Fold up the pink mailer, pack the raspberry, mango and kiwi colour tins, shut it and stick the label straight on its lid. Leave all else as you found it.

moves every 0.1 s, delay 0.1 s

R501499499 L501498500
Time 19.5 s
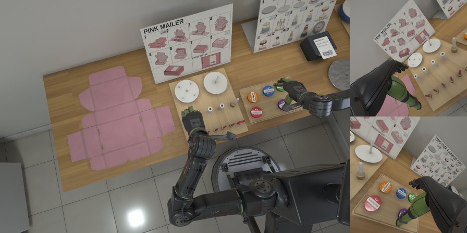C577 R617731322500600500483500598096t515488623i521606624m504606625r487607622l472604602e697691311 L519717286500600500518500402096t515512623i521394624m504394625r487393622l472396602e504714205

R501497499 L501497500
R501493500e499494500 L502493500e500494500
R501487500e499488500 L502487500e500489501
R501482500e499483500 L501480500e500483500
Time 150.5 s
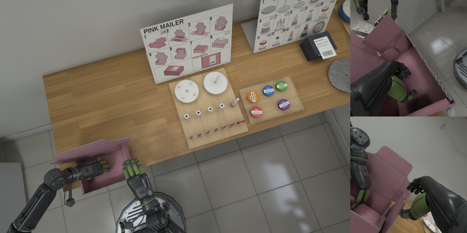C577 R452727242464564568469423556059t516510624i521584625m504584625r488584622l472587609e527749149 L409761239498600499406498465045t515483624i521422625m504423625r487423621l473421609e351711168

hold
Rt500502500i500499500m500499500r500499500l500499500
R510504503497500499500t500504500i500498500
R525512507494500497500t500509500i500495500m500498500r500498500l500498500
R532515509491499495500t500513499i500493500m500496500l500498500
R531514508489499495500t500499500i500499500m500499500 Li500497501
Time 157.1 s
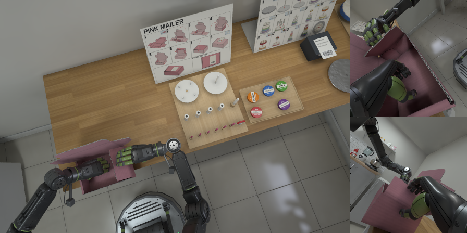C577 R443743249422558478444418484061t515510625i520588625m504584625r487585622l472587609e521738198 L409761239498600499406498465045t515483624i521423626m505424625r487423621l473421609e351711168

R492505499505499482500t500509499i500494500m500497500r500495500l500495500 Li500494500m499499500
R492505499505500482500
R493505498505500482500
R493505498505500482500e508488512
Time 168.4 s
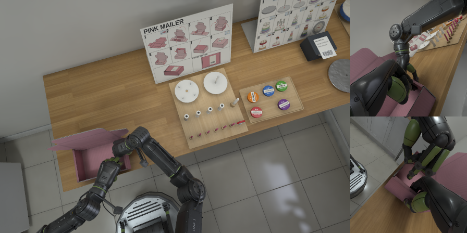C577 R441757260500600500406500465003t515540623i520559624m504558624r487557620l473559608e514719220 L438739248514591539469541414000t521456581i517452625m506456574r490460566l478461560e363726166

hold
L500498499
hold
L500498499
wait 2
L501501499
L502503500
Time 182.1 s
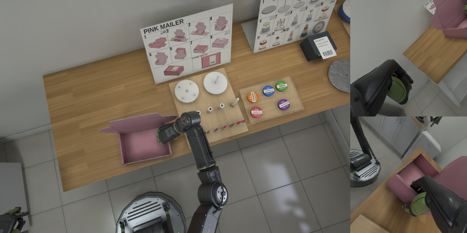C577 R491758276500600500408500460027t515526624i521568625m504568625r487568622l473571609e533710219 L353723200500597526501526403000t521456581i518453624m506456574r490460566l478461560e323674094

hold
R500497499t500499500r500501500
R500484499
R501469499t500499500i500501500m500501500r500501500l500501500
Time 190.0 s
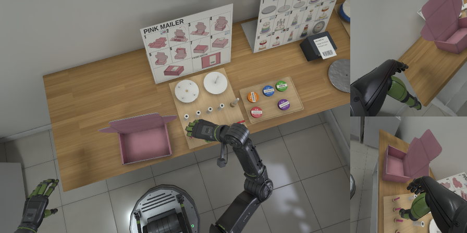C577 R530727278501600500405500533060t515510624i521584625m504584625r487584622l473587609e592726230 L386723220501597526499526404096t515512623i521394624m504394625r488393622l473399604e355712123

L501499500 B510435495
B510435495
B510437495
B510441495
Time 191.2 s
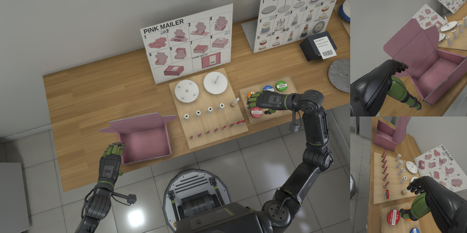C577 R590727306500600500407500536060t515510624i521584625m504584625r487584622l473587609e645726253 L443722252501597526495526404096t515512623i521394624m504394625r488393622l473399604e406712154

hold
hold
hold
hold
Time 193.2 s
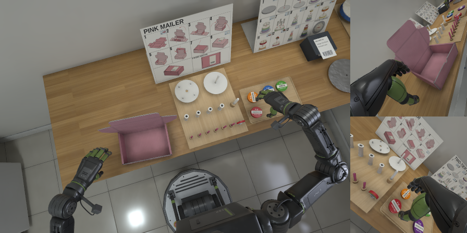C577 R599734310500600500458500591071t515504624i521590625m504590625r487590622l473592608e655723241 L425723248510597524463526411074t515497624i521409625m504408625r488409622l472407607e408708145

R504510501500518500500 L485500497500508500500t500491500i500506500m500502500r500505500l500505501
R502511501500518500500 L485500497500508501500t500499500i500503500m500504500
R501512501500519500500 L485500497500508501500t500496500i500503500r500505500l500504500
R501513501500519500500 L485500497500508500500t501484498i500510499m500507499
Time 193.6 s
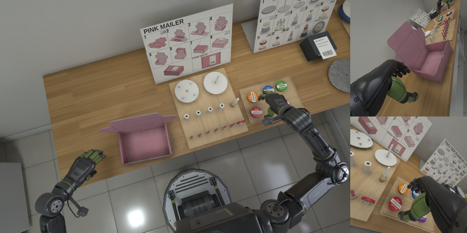C577 R600739310500600500489500599072t515503624i521590625m504590625r487591622l473593608e655724241 L418724246513597523451526417062t515491625i521414625m504412625r488415622l472413609e407709148

R501513501500518500500 L485500497500508500500t500497500i500505500m500505500r500505500l500504500
R500513500500519500500 L485499497500508500500t499500500i500502500m500505500l500503500
R500513500499519500500 L485500497499508500500t500498500i500502500m500501500r500505500l500505500
R500513500499519500500 L485500497499509500500t501486498i500507500m500502500
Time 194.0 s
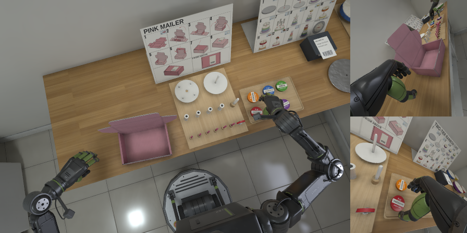C577 R600744311500600500515500599072t515503624i521590625m504590625r487591622l473593608e653727243 L412724245516596521442527423050t515485624i521420625m504418625r488420622l472417609e406711151

R500512500500517500500 L486500498500508501500t500498500i500501500
R500508500500510500500 L492499499500505501500t500491498i500506499m500506499
Lt499507501i500498500m500504500
hold
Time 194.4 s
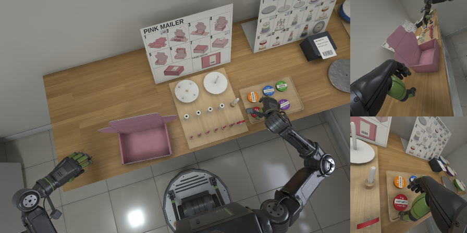C577 R600749311500600500537500593072t515503624i521590625m504590625r487591622l473593608e649731247 L406724244518597519434526430039t515477624i521425625m504421625r488423622l472421609e405714157

hold
R502511498 L501499499
R502523497
R502525498
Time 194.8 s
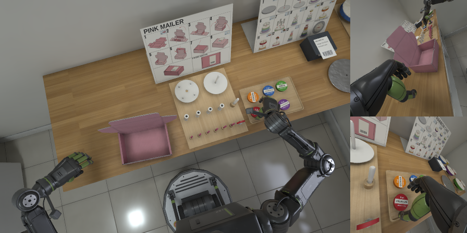C577 R600751311500600500537500593072t515503624i521590625m504590625r487591622l473593608e650731246 L406724244518597519434526430044t515483625i521423625m504423625r488423622l472421609e405714158

R501521499
R501512499
hold
hold
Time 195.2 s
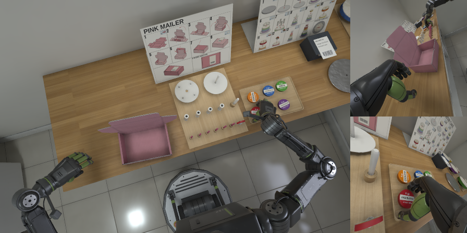C577 R601761310500600500537500593072t515503624i521590625m504590625r487591622l473593608e652732243 L406724244518597519434526430044t515483625i521423625m504423625r488423622l472421609e405714158

Rt500507500i500494500m500494500r500495500l500495501
Rt500513500i500488500m500488500r500489500l500488501
Rt500513500i500488500m500488500r500489500l500487501
Rt500512500i500488500m500488500r500488500l499489500
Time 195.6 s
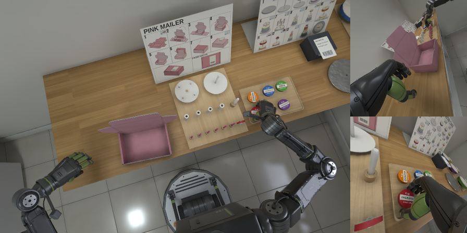C577 R601760310500600500537500593054t515512624i521581625m504582625r487583622l473583609e652732243 L406724244518597519434526430044t515483625i521423625m504423625r488423622l472421609e405714158

Rt500502500i500499500m500501500r500496500l500498500
Rt500508499i500498499l500501500
R500500500t501515498i500496499m500500499
Rt501513498i500494499m500497499
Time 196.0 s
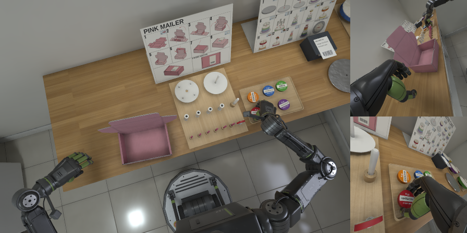C577 R601760310500600500537500593051t515515624i521581625m504581625r487577622l473578609e652732243 L406724244518597519434526430044t515483625i521423625m504423625r488423622l472421609e405714158

Rt501513498i499490499m500493499r500497500l500498500
Ri499489499
Rl500498500
Ri500490499
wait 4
R501499501
hold
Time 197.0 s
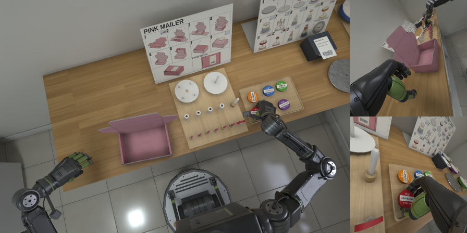C577 R601760310500600500537500593050t515515624i521580625m503580625r487574622l473576609e651732243 L406724244518597519434526430044t515483625i521423625m504423625r488423622l472421609e405714158

hold
hold
R500478499
R498456498500499500500
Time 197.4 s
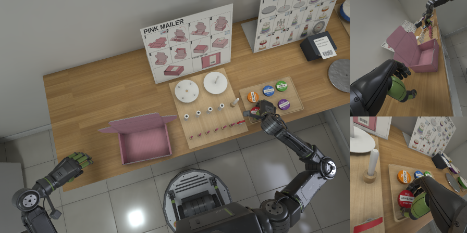C577 R601757311500600500537500593050t515515624i521580625m503580625r487574622l473576609e651732244 L406724244518597519434526430044t515483625i521423625m504423625r488423622l472421609e405714158

R491450496500494500500
R483454494500490499500e491485518
R476460492500486499500e492478517
R470466489500484500500e491477516
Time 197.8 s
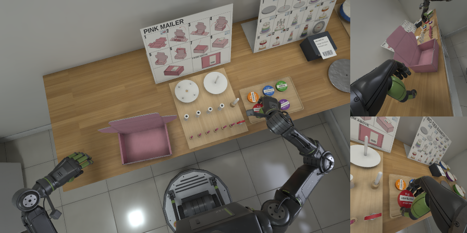C577 R594737308501600500524499597050t515515624i521580625m503580625r487574622l473576609e647725252 L406724244518597519434526430044t515483625i521423625m504423625r488423622l472421609e405714158

R464477486500485501500e490480515
R459485484500487501500e487479516
R456493482500489500500e485481517
R453498481500490500500e480481519
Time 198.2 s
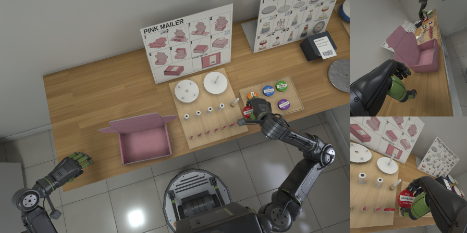C577 R576730302501600501504499600050t515515624i521580625m503580625r487574622l473576609e641717259 L406724244518597519434526430044t515483625i521423625m504423625r488423622l472421609e405714158

R453500480499490501500e478479519
R453500480499490501500e476481518
R453501480500490501500e473482518
R453500480500490501500e470479517
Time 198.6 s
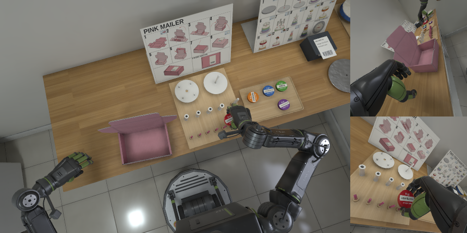C577 R555730293500600500489500599050t515515624i521580625m503580625r487574622l473576609e630708268 L406724244518597519434526430044t515483625i521423625m504423625r488423622l472421609e405714157

R454500480500490500500e467483517
R454500480500490500500e461489517
R453500480500490501500e459494516
R453500481500490501500e457494513
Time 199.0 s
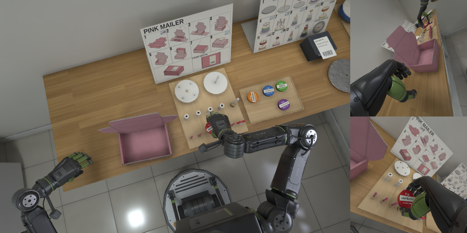C577 R536731285501600500476500597050t515515624i521580625m503580625r487574622l473576609e618703273 L406724244518597519434526430044t515483625i521423625m504423625r488423622l472421609e405714158

R454501481500491501500
R453501481500491500500
R453500484500492500500
R452502486500493501500
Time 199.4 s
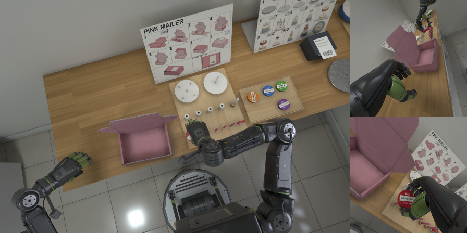C577 R515732277501600500463500593050t515515624i521580625m503580625r487574622l473576609e598701278 L406724244518597519434526430044t515483625i521423625m504423625r488423622l472421609e405714158

R452504487500493501500
R452504488500494501500
R451504490500495501500e457498494
R451504491500495501500
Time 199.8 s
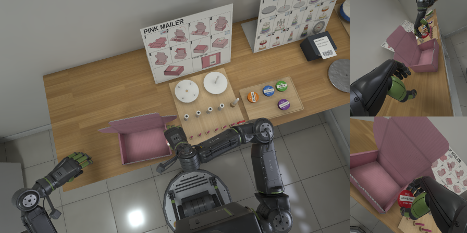C577 R490734272501600500453501588050t515515624i521580625m503580625r487574622l473576609e572700277 L406724244518597519434526430044t515483625i521423625m504423625r488423622l472421609e405714158

R451504492500495501500
R451505492500495501500e459494485
R450505491500495501500e460481480
R451504491501495501500e461481477
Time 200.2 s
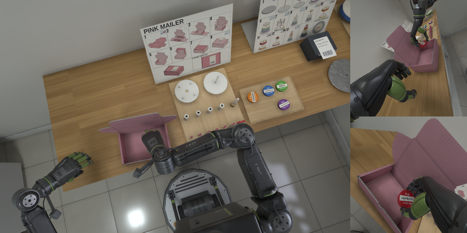C577 R467737268501600499446501584050t515515624i521580625m503580625r487574622l473576609e554697270 L406724244518597519434526430044t515483625i521423625m504423625r488423622l472421609e405714158

R451503492501495501500e459494475
R455503493500496501500e459502474
R472502496e476505483
Re492502494
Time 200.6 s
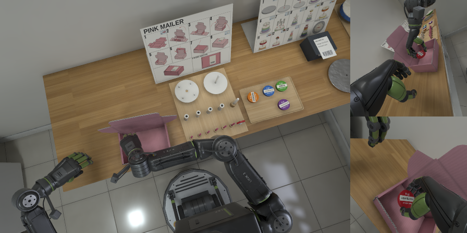C577 R449738265501600500442501581050t515515624i521580625m503580625r487574622l473576609e541695261 L406724244518597519434526430044t515483625i521423625m504423625r488423622l472421609e405714158

hold
hold
hold
hold
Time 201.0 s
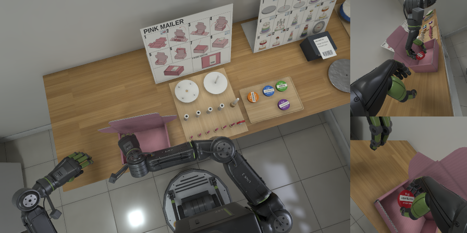C577 R449738265500600500442500581050t515515624i521580625m503580625r487574622l473576609e540696260 L406724244518597519434526430044t515483625i521423625m504423625r488423622l472421609e405714158

R500518501
R501537503
R502542503
R502536503
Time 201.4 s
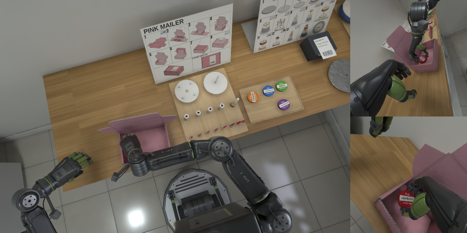C577 R449751266500600500442500581050t515515624i521580625m503580625r487574622l473576609e540703261 L406724244518597519434526430044t515483625i521423625m504423625r488423622l472421609e405714158

R501528501
R502520500500501500500t501511499i499493499m501496499
R501510499t500504500i500498500m500499500
Rt500499500i500501500m500501500r500501500l500501500
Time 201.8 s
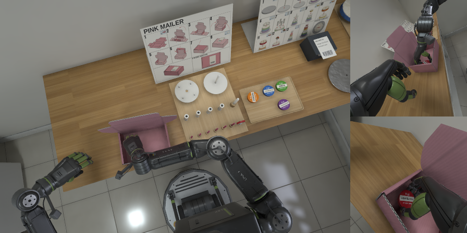C577 R449761267501600500442501582050t515515624i521580625m504580625r487574622l473576609e539708262 L406724244518597519434526430044t515483625i521423625m504423625r488423622l472421609e405714158

Rt500497500i500503500m500503500r500504500l500504500
Rt500495500i500505500m500505500r500506500l500506500
Rt500491500i500508500m500508500r500514500l500510500
Rt500493500i500505500m500505500
